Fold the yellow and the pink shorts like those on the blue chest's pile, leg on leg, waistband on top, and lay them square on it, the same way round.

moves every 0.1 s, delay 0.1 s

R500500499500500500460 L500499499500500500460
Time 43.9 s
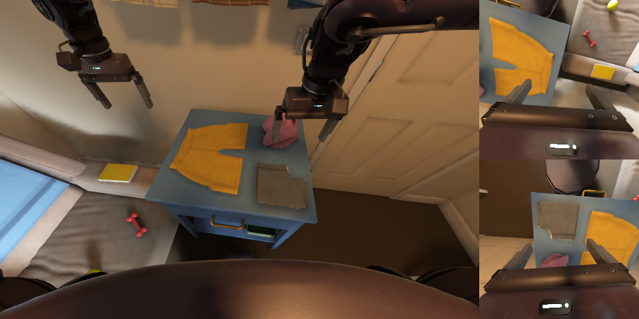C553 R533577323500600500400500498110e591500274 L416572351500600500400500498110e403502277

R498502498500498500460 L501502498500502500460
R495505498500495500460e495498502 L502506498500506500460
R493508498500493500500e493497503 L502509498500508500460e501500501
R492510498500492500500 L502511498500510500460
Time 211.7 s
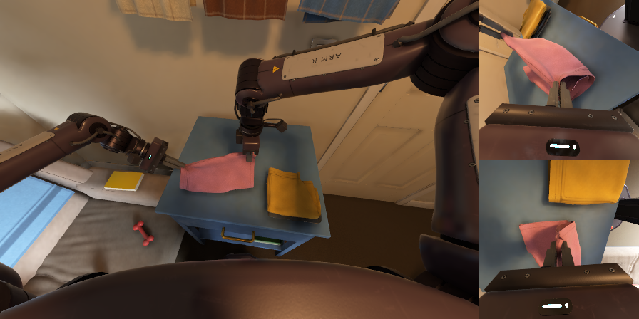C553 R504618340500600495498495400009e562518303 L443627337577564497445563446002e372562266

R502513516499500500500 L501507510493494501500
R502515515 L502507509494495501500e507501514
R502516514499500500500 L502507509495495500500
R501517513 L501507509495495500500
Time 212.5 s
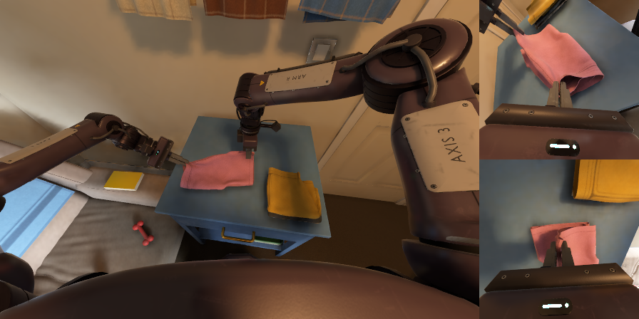C553 R505632352500600491498491400009e554530308 L444634345577564498454552428002e377565274

R502514507 L501507504497497501500
R501511506500500500500 L501505503497498500500
R501505503 L501502501
L501500500
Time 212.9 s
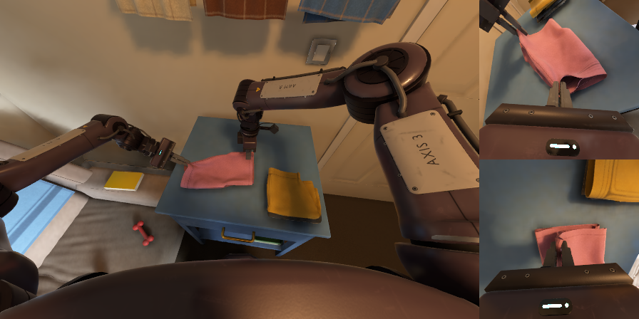C553 R505637355500599490498490401009e551535309 L444637347577564497457549424002e379566276

hold
R501499498
hold
L501499499
hold
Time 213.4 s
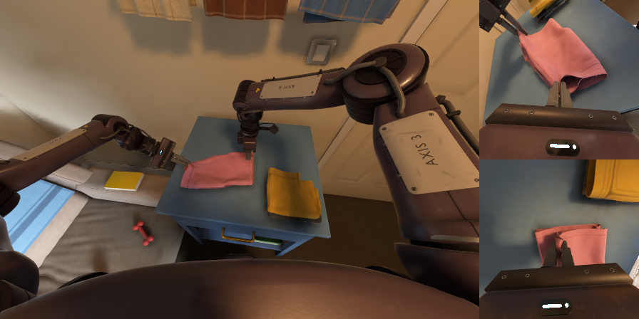C553 R505637355500600490498490401009e551535310 L444637347577564497456549424002e379566276

R501500499
R502502501499501500500 L501501500500499500500
R502505503e494512502 L501502501
R502507504499500500500e493516503 L501503502499499501500
R503507505498500500500e491514502 L501503502
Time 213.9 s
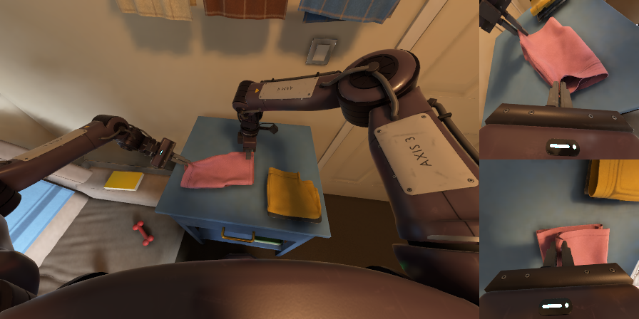C553 R505639357500599488497488401009e550538310 L444638348576564498457548424002e379567277

R503506505e490514502 L500503502499499500500
R502507504499500500500 L500503501
R502506504 L501502501500499500500
R502504502499500500500 L501502500
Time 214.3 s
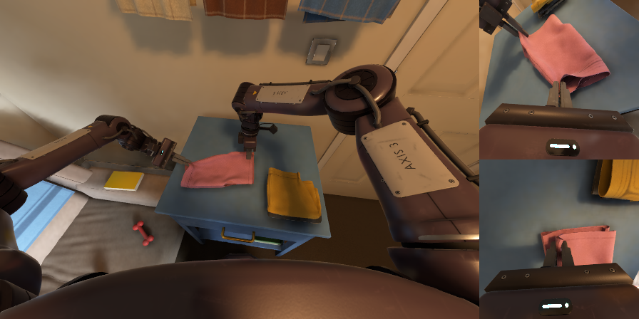C553 R506642359500599486497486401009e547543311 L444640349577564498458547422002e380567278

R501501500
L501500499
hold
hold
hold
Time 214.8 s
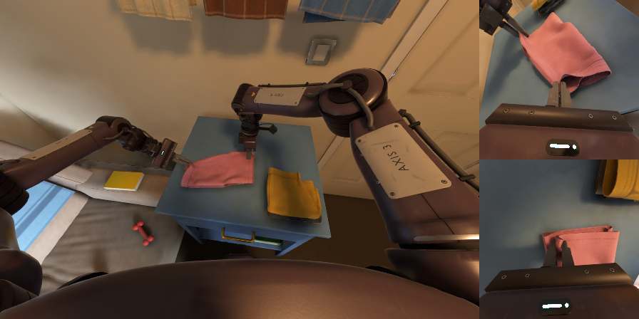C553 R506643360500599486497486401009e546543311 L444640349577564498458547422002e380568278

hold
R502500498
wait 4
R501499499500500500521 L501499499500500500514
hold
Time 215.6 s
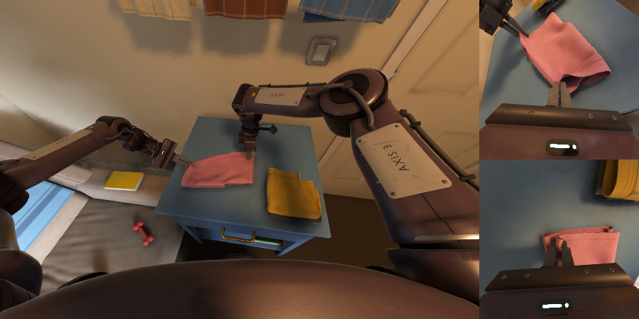C553 R506643360500599486497486401009e546543311 L444640349577564498458547422002e380568278

hold
R502500498
hold
L501499498
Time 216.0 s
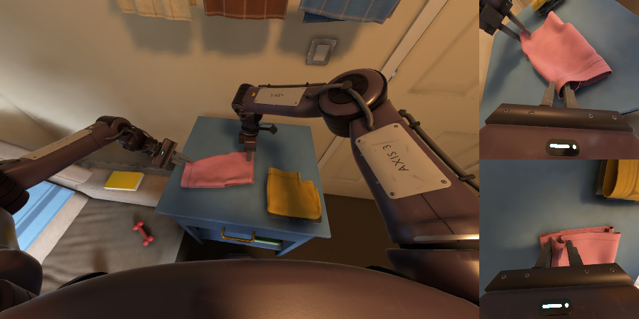C553 R506643360500599486497486401030e546543311 L444640349577564498458547422016e380568278

hold
hold
L501499499
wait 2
R501499502501500501500 L498499499
R501499506502500500500 L495498500
R501499508503500500500 L493497501
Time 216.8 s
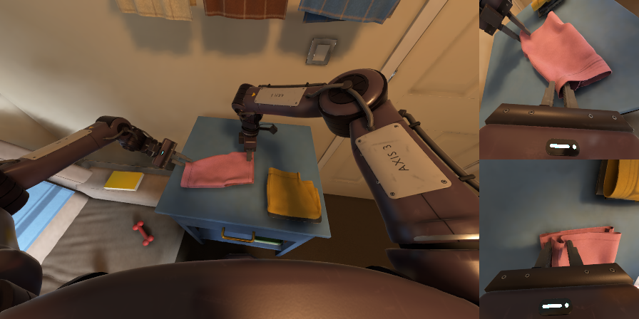C553 R506643361499599487497487401030e545544311 L443640349577564498458547422016e380567278

R501499509504500500500 L492496501
R501498510504500500500 L491495500
R501498509504500500500 L491494500
R501498508505500500500 L490493500
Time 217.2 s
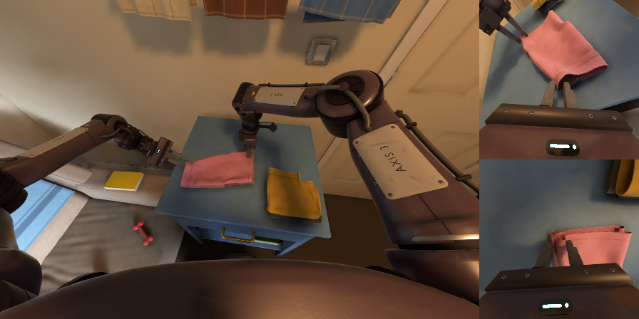C553 R506643366500600493497493400030e544544311 L438639350577564498459548422016e380566278

R501498508505500500500 L490492499
R501497506505500500500 L491491498
R501496504505500500500 L492490497
R502492504504500501500 L493489497
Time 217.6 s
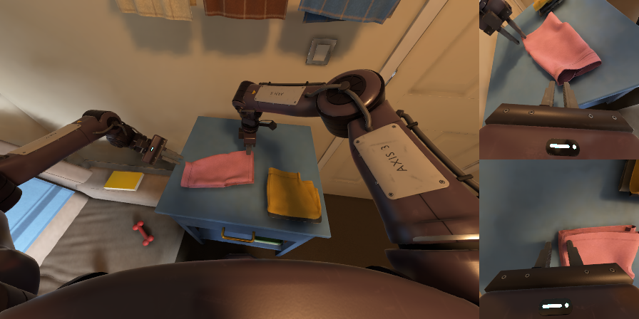C553 R506642369500600500497500400030e546543311 L433635350577564498459547422016e379564277

R502488503504500501500 L494488497
R501486501504500500500 L495488497
R501488500 L496489497
R501493499501500500500
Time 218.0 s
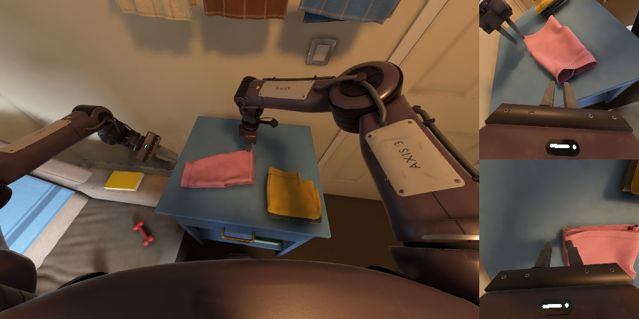C553 R506637371500600505497505400030e549539310 L431631349577564498459547422016e378562276

R501497499 L501498498
R501499499
hold
R501499498500499500482 L501499499500500501496
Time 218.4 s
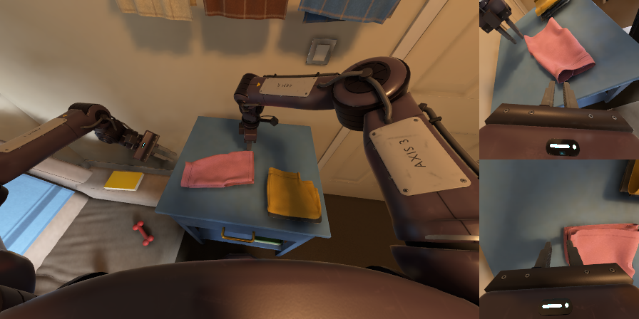C553 R506636371500600505497505400030e549539310 L430630349577564498458547422016e378562276

R501498497500497500500 L502498498501502502500
R501498496500494500500 L505497497502504503500
R501497495500491500500 L506497496502505504500
R500497495500490500500 L506497496502506505500
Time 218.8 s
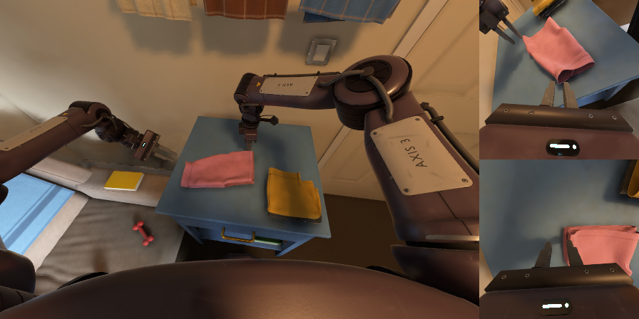C553 R506636370500600505504505400028e550538310 L431630348574567496454547425012e379561277

R500496496500490500500 L506497497503506506500
R501496495500489500500 L507497497503506506500
R501496495500488499500 L506497496504507506500
R501497495500488499500e497502500 L506497496504508506500e507491508
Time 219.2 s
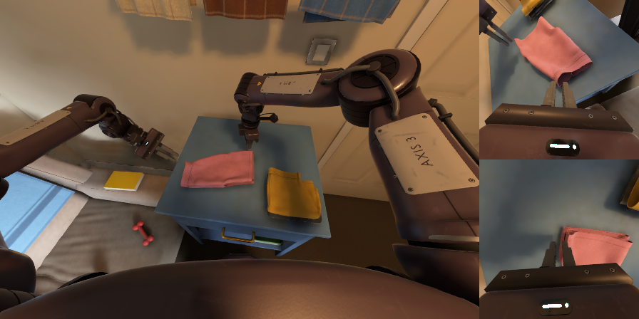C553 R506634369499600505520505402012e551535310 L434629348568573493443546432012e380558279

R500497495499487500500e500505501 L507497497504508507500
R501497495499486500500 L507497497504508507500
R500497495500486500500 L507498496504509507500
R499497495500485500500 L506498497504509508500
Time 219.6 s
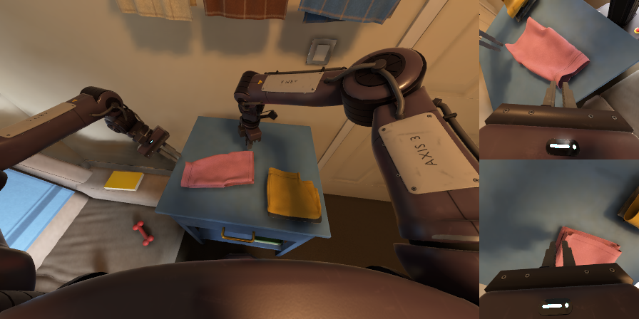C553 R505633367499600504540504408012e552535310 L436628347559580490431544443012e381555281

R500496495500485500500 L506498497505509508500e507491510
R500497495500485499500e497501500 L506498497505509508500e507486509
R501498495500484499500e497505501 L506498498505509508500
R501498495499483500500 L506498498505510508500
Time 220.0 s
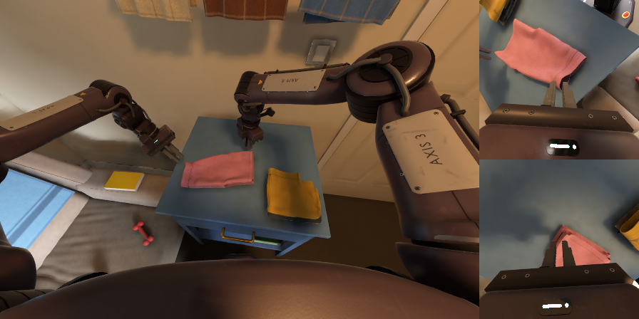C553 R505632366499600503560503420012e552534309 L438628346547587488419538456012e384550284

R500497497499483500500 L506498498504510509500e510487511
R500498496500484499500 L505499498505510509500e513484511
R500498496500483500500 L504499499505510509500
R500498497500483500500e498503501 L504499499505510509500
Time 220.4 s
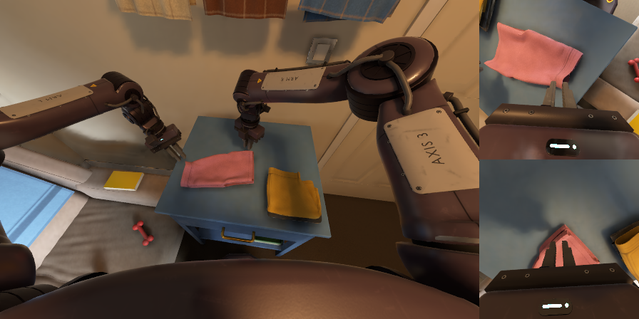C553 R505632364499600502579502438012e551532309 L440627346534593489409529472012e387544287

R501499497500483500500 L504499498505510509500e510489508
R501500497499483499500 L504499499505510508500e513486509
R501499497499483499500e495503501 L503499499505511509500e513489508
R500498497500483500500 L502499499505511509500
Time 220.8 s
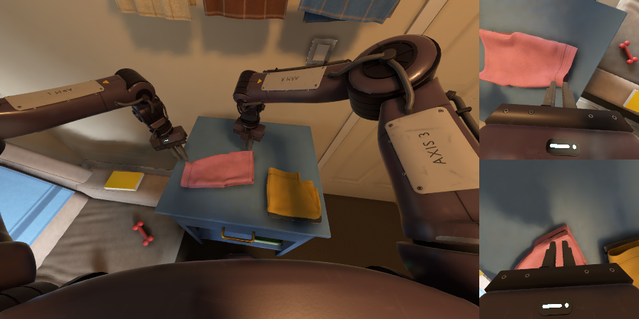C553 R504631363499600501594501465012e551532309 L441627346517598492402517491012e391539290

R501499498500483500500 L502500499505510509500
R501499498500483500500e495503501 L501499500505510508500
R500499498500484500500 L501499500505509508500
R501500499500486500500e496507502 L501500500504508508500
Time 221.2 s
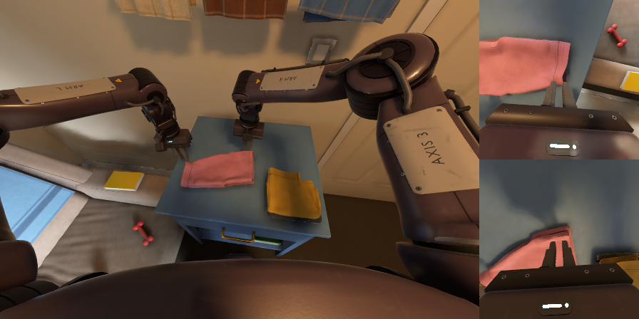C553 R504631363499600500599501487012e550532309 L441627346506600497400506505012e394537292

R501501499500491500500 L502501500502505505500
R502503499 L502503500501502501500
R501505499 L501506499
R501507499 L501508499
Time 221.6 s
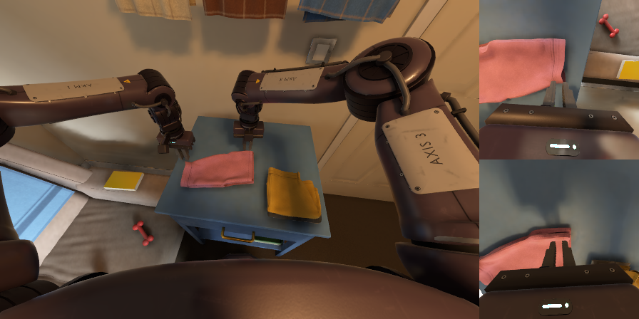C553 R504633363499600500600501498012e550533309 L442629346500600500401500512012e395537293

R501508500 L502510500e506502505
R501510500 L502512501
R501511500 L502513501
R501511500500500500500 L501513500
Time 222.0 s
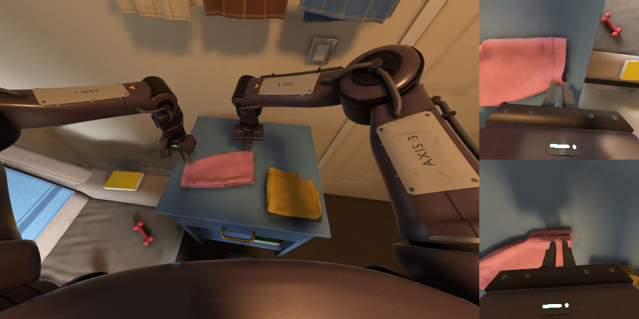C553 R504637364500600500600500498012e549536310 L442634347500600500401500512012e397538295

R501510500 L501513500
R501510500e495513502 L501513500
R501509501e495515502 L501512501
R501509500e495515502 L501511501
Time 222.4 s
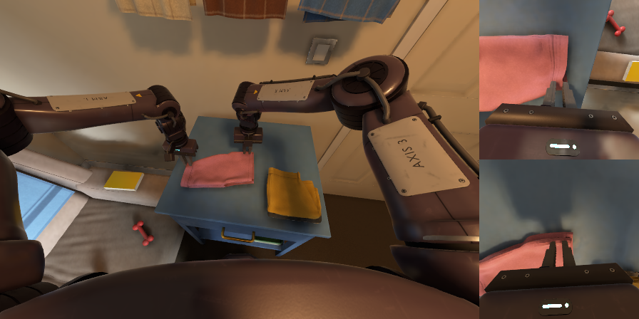C553 R504641364500600500600500498012e548540311 L442640348500600500401500512012e398541296

R501508500 L501509500
R501507499 L501508500
R501503500 L501505499
R501501499
